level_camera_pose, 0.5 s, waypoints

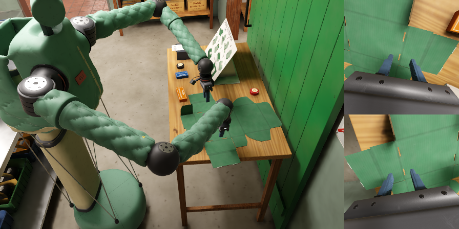R 170 1166 1036, -4 99 16, -17 -17 97, 45. L 122 1165 1302, 3 99 -17, -18 17 97, 45. Base. Camera 1263, -5 70 71, 100 7 0
R543792509496599516483483597045 L531791576503599483482517597045 B500500500

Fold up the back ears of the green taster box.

R571808503497599510482489598045 L555807591502599489482511598045
